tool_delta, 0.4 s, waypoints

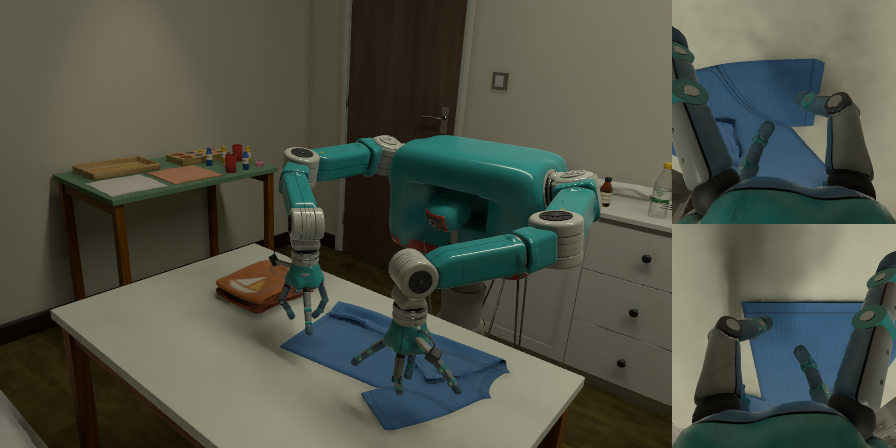R -55 590 1071, -2 100 -1, 98 2 19, 36, tips 0 -25 123, 95 0 110, 0 25 123, -90 0 114. L 142 587 827, 0 100 0, -41 0 -91, 36, tips 0 25 123, 96 0 109, 0 -25 123, -96 0 109. Base. Camera 655, 1 33 94, 100 -3 0

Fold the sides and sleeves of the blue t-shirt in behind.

R498498502500500500499t500500500i502500499m500500500r496500497 L499503502500500500501t500500500i500500500m500500500r499500500 B536500500
